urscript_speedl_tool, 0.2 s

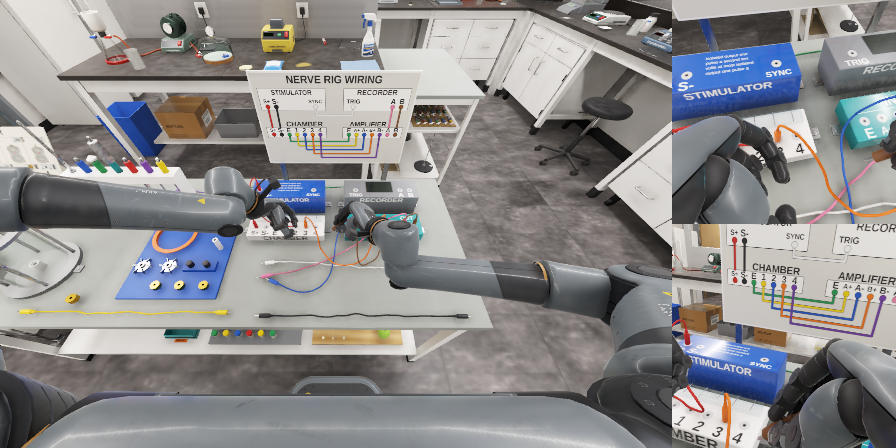R 9 509 394, -55 81 19, 5 -20 98, 1, tips 15 39 124, 24 56 124, 6 58 124, -14 43 56. L -116 513 376, 52 79 -32, 10 -43 -90, 9, tips 18 -29 108, 26 -64 109, 6 -44 75, -13 -40 66. Base. Head 0 52. Camera 664, 0 79 62, 100 0 0

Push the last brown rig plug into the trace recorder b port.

speedl(in_tool([-0.140, 0.157, -0.084, -0.04, -0.49, 0.08]), a=5) # right
rq_move(255) # right
set_thumb([-0.001, 0.005, -0.002]) # right
set_index([0.000, 0.000, 0.000]) # right
set_middle([0.000, 0.000, 0.000]) # right
set_ring([0.000, 0.000, 0.000]) # right
speedl(in_tool([-0.103, -0.003, -0.043, 0.49, -0.47, -0.12]), a=5) # left
rq_move(232) # left
set_thumb([0.000, 0.000, 0.000]) # left
set_index([0.000, 0.000, 0.000]) # left
set_middle([0.000, 0.000, 0.000]) # left
set_ring([0.000, 0.000, 0.000]) # left
set_base([0.000, 0.000, 0.00])
set_head([0.00, 0.00])
